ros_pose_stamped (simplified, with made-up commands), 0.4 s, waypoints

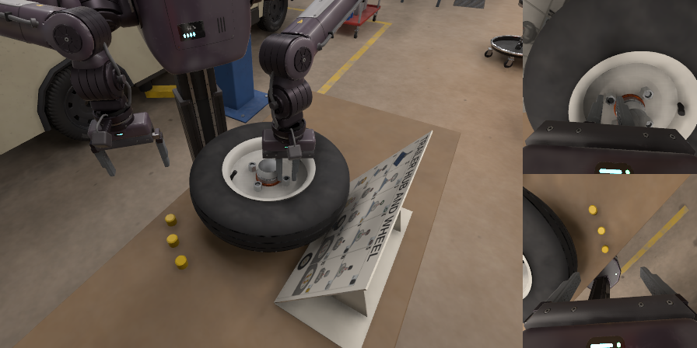R 338 -260 221, -1 1 -100, -25 -97 -1, 110. L 479 47 166, 0 0 -100, -48 -88 0, 23. Base. Camera 899 -212 664, -64 29 -71, 45 89 -4
right_pose: {position: {x: 0.3382, y: -0.2605, z: 0.2212}, orientation: {x: -0.992, y: 0.125, z: 0.008, w: 0.004}}
right_gripper: {position: 0.1100}
left_pose: {position: {x: 0.4788, y: 0.0466, z: 0.1656}, orientation: {x: 0.969, y: -0.248, z: 0.003, w: 0.000}}
left_gripper: {position: 0.0231}
base: {forward: 0.0000, left: 0.0000, turn_left: 0.000}

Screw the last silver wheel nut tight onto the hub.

right_pose: {position: {x: 0.3383, y: -0.2606, z: 0.2210}, orientation: {x: -0.992, y: 0.125, z: 0.008, w: 0.003}}
left_pose: {position: {x: 0.4786, y: 0.0468, z: 0.1656}, orientation: {x: 0.974, y: 0.228, z: 0.003, w: -0.002}}
base: {forward: 0.0001, left: 0.0000, turn_left: 0.000}
